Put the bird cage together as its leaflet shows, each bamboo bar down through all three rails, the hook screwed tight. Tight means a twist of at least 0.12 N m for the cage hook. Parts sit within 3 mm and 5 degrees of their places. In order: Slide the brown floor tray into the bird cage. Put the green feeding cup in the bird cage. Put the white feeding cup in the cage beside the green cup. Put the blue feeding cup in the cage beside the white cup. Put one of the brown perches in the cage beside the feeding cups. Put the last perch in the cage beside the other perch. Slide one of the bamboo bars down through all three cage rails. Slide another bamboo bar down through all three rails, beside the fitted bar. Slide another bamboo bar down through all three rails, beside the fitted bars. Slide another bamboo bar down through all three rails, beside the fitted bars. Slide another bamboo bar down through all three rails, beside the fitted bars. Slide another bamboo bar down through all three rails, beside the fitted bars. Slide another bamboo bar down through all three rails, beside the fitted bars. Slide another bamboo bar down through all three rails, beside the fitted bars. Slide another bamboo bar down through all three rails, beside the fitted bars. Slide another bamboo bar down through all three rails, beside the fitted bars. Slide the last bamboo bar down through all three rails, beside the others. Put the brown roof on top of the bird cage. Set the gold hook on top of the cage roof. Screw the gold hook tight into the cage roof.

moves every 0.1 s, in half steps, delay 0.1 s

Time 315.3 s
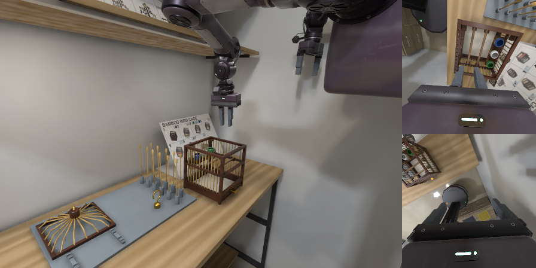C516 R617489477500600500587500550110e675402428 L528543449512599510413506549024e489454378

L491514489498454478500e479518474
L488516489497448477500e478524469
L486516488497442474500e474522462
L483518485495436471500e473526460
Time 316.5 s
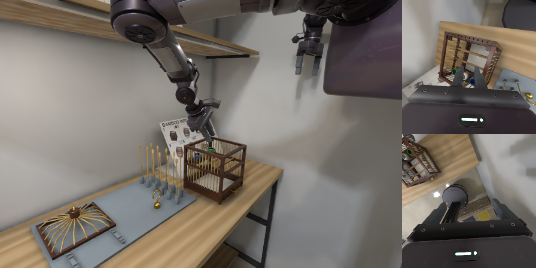C516 R616488476500600500587500550110e675403428 L511554439545581538478552417024e473469342

L447506466480426459500e494510435
L447504463481430461500e497506438
L449502462484436461500e499502439
L450498463485440463500e502498445
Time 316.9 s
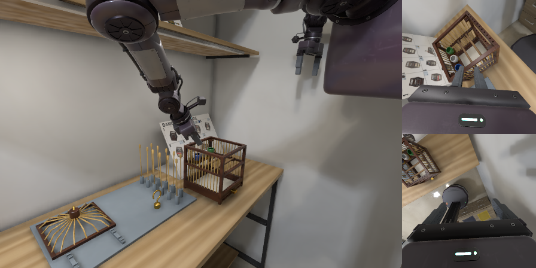C516 R616488476500600500587500550110e674403428 L499555431544573552539537415024e472470326

L453498464485444466500e504498451
L457494465488450469500e505496455
L460494466490456472500e506494457
L465494469493464475500e505494468
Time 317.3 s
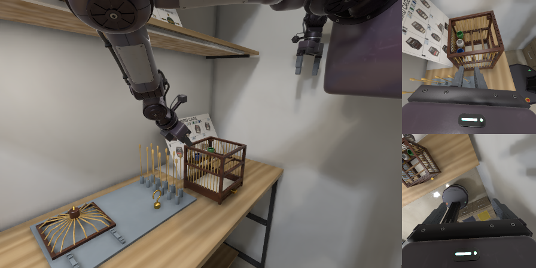C516 R616488476500600500587500550110e674403428 L488554424539569561575515436024e474468315

L471496474494470479500
L478496479495476484500
L483496483496482488500
L491494489498488491500
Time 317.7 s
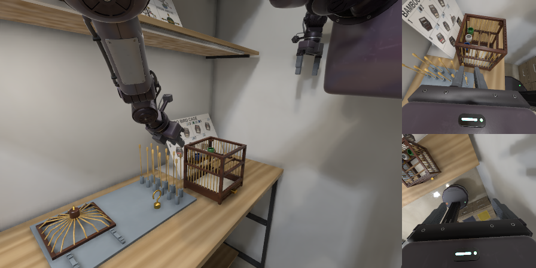C516 R616488476500600500587500550110e674403428 L482554419536566566587501451024e475467309

L498496494
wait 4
L504498499
hold
hold
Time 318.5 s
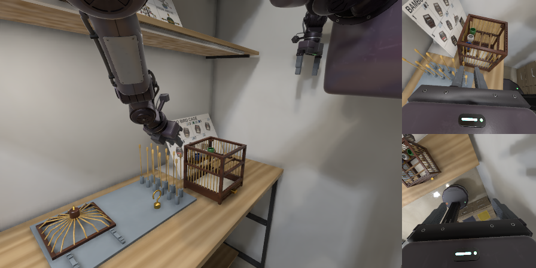C516 R616488476500600500587500550110e674403428 L482553418535566566588500453024e475467308

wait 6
L501522502
L501546504500500497500
L499554506
L499550506
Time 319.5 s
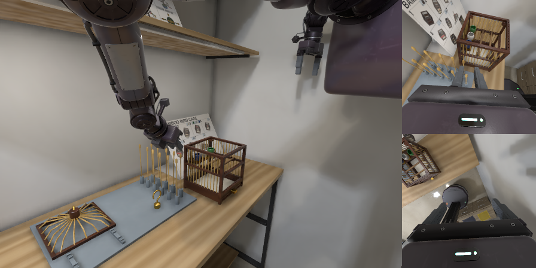C516 R616488476500600500587500550110e674403428 L482560419537565566588498453024e474471313

L501544504
L503534500
L503518497
hold
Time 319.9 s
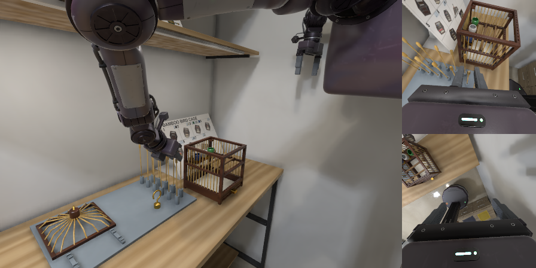C516 R616488476500600500587500550110e674403428 L482569420537565566588498453024e475474316

hold
L502498499500500500483
L502498499
hold
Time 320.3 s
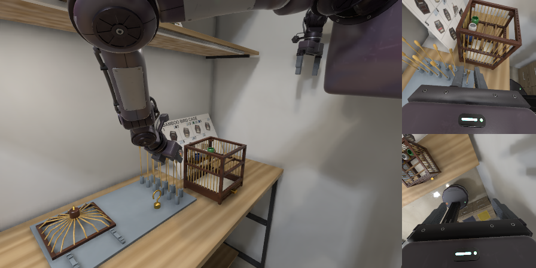C516 R616488476500600500587500550110e674403428 L482569420537565566588498453024e475475316

hold
hold
hold
L502494499
L502470499
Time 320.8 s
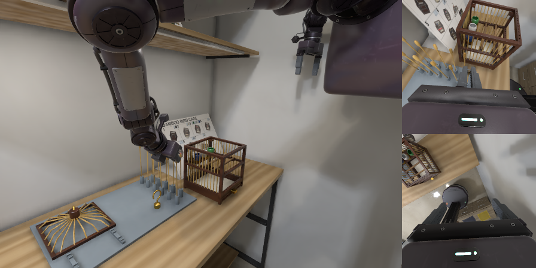C516 R616488476500600500587500550110e674403428 L482569420537565566588498453007e475474316

L503440497
L512422498500498500500
L522416498
L540412499500496500500
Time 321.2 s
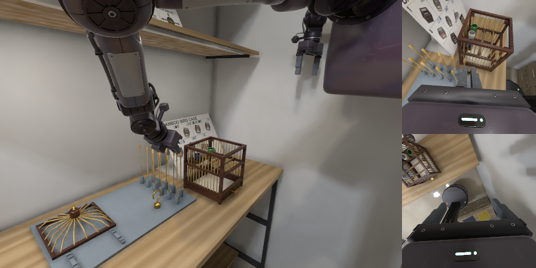C516 R616488476500600500587500550110e674403428 L483556420536565567589498454007e475468309

L557414500500492500500
L564414503500492500500
L565416501500492500500
L567418507500492500500
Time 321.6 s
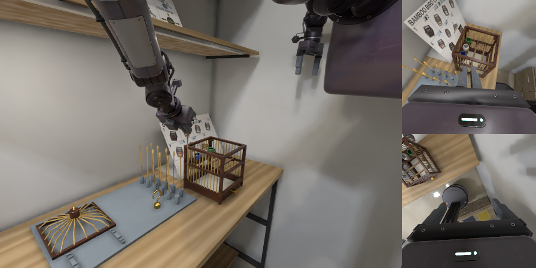C516 R616488476500600500587500550110e674403428 L495537420532566568591499459007e477462301

L573424513500490500500
L577434525500490500500
L581446537500490500500e482508548
L583458549501492502500e478512574
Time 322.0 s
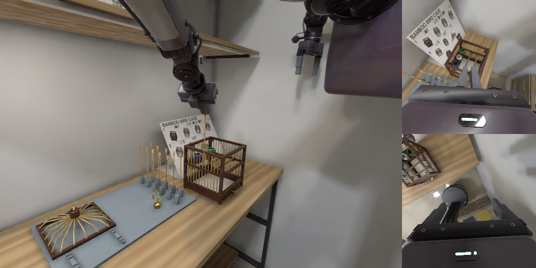C516 R616488476500600500587500550110e674403428 L511521425526566571594499466007e475461305

L584470556501492502500
L583484562500490500500
L581490566500490500500
L580496567500492500500
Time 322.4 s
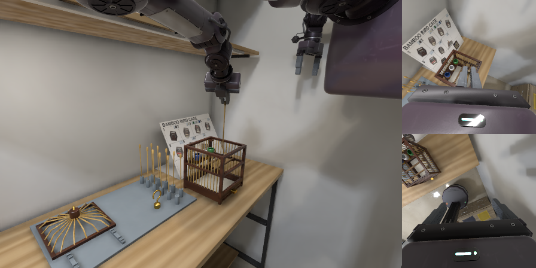C516 R616488476500600500587500550110e674403428 L529516438520566572596499473007e472466329

L577498567500492500500e516516628
L570500562501492502500e526510618
L563502552501492502500
L546508535
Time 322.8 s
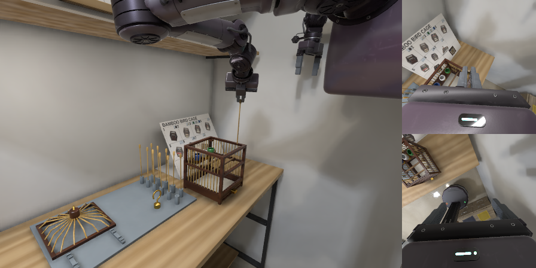C516 R616489477500600500587500550110e674403428 L545516453516566574598500479007e477470354

L525512518500498500500
L509508505
hold
hold
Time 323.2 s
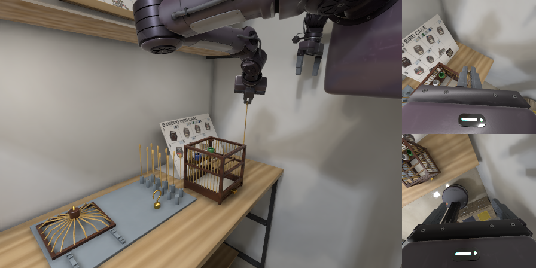C516 R617489477500600500587500550110e674403428 L550518458514566574598500481007e479471359

hold
hold
hold
L497498497
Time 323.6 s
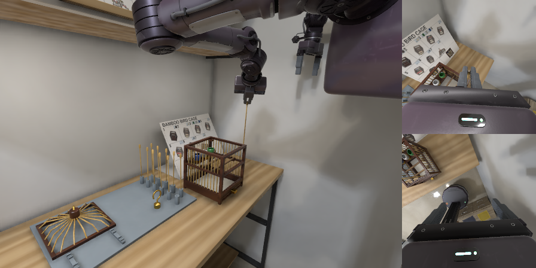C516 R616488476500600500587500550110e674403428 L550518457514566574598500481007e479471359

hold
hold
L499498496
hold
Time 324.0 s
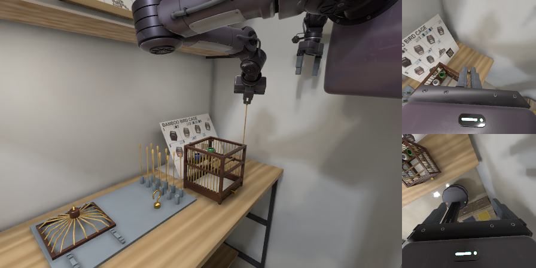C516 R616489476500600500587500550110e674403428 L550518457514566574598500481007e479471359

hold
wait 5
L500502500
L503506503
L503510503
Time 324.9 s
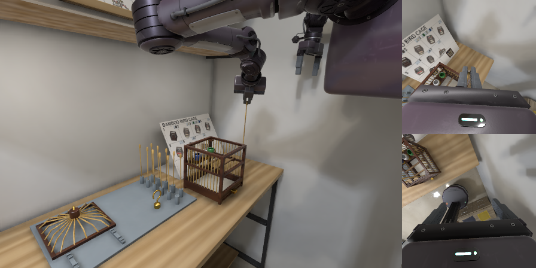C516 R616488476500600500587500550110e674403428 L550519458514566574598500481007e479472359

L501510502
L502512499
L500514497
hold
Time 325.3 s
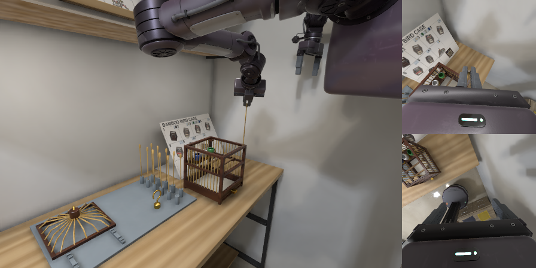C516 R616489477500600500587500550110e674403428 L550522458514566574598500481007e480473359

hold
hold
hold
L500516497
L502534496e503514497
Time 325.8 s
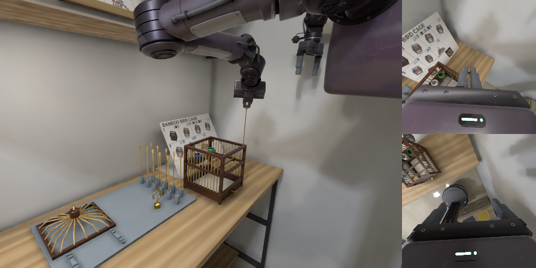C516 R616488476500600500587500550110e674403428 L550523459514566574598500481007e480474359

L501542494e503512497
L501540494501498502500
L499538496
L502534496
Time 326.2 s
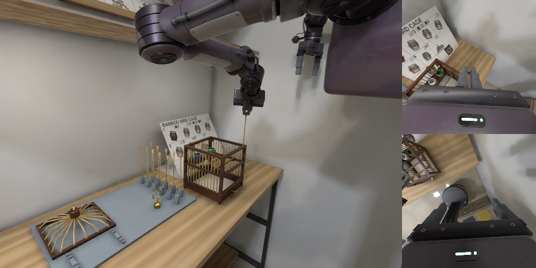C516 R616489476500600500587500550110e674403428 L550532458513566574598501482007e480478358

L502530496
L500526497
L500524497
L499522496
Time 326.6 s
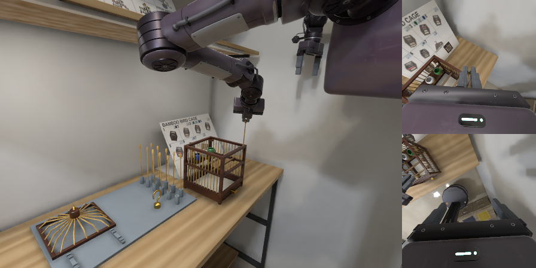C516 R616488476500600500587500550110e674403428 L551539458513566574598501482007e481481358

L499524496
L500530497
L500546497e508514504
L500562497e509518505
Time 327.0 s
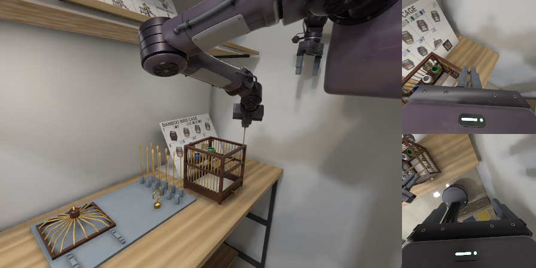C516 R616488476500600500587500550110e674403428 L551546458513566574598501482007e482483357

L500566497e512524506
L499562496e514524504
L499548496e511518504
L500536497
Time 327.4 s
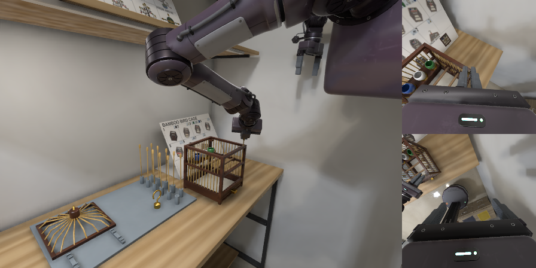C516 R616488477500600500587500550110e674403428 L551560458513566574598501482007e485488358

L500518497
hold
hold
L499500498500500500511
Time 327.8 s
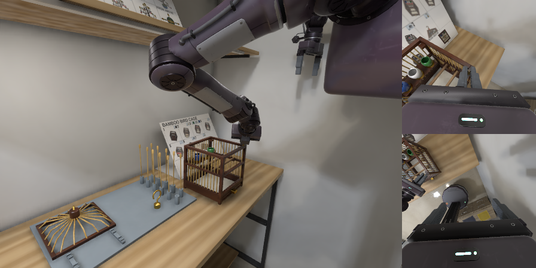C516 R616488476500600500587500550110e674403428 L551563458513566574598501482007e486489359

hold
hold
hold
hold
hold
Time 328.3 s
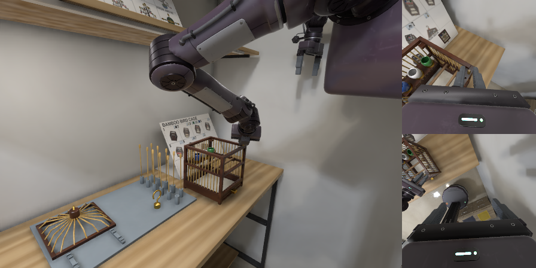C516 R616489477500600500587500550110e674403428 L550564458513566574598501482018e486489359

L499496496
L497480487
L491458476500500500506
L464460468500496500500
L429476462500492500500e467470447
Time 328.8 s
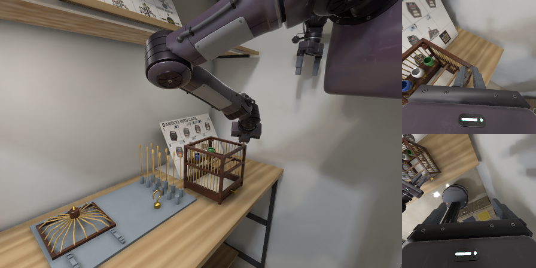C516 R617489477500600500587500550110e674403428 L549558455513566574598501482018e482486353

L410488462502488499500e468470438
L403492463502488499500e474472436
L403496463500488500500e478472438
L404496464500488500500
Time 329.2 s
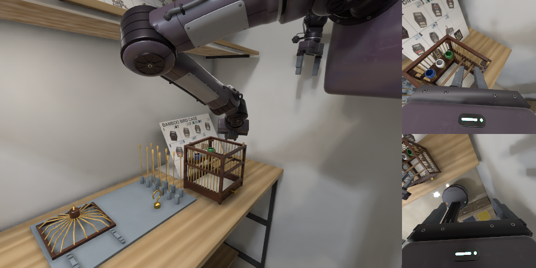C516 R616488476500600500587500550110e674403428 L529555447507565575600501491024e475479339

L407496464500488500500
L407494464500486500500
L407494464500486500500
L407496464500488500500
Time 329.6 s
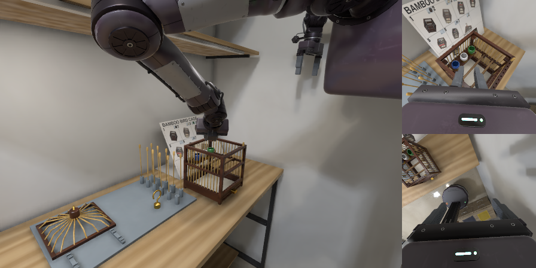C516 R616488476500600500587500550110e674403428 L507555439499566575600500501024e473474325

L411496466500488500500e498474463
L419496470500490500500
L438496478500492500500
L461498483500494500500
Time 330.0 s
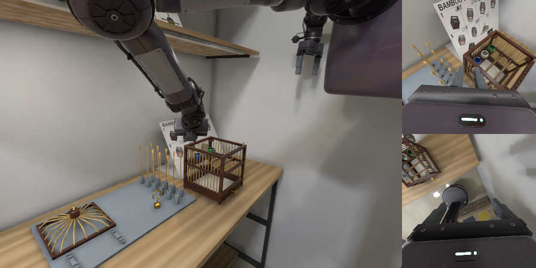C516 R616488476500600500587500550110e674403428 L488554433493566575600500509024e473469316

L478498489500496500500
hold
L502498499
hold
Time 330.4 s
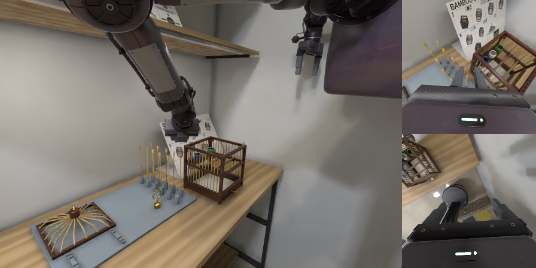C516 R616488476500600500587500550110e674403428 L484554431492566575599500511024e474469315

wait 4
L504498499
hold
hold
L501522502
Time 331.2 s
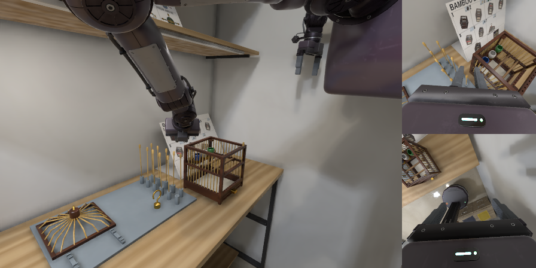C516 R616488476500600500587500550110e674403428 L485554431492566575599500511024e474469315

L500546503499500498500
L498552504
L498548504
L498542501
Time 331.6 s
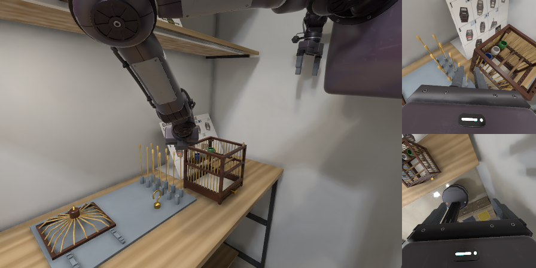C516 R616488476500600500587500550110e674403428 L484565433492566574599499511024e474474320

L500532500
L502516499500500500500
hold
hold
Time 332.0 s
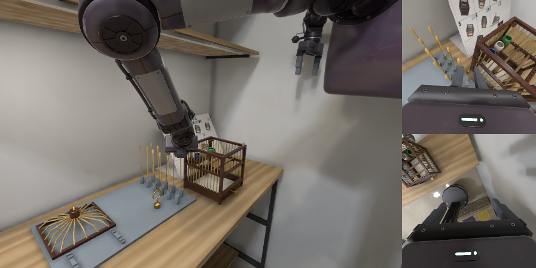C516 R616488476500600500587500550110e674403428 L484569433492567574599499511024e474476322

L502498499500500500483
hold
hold
hold
hold
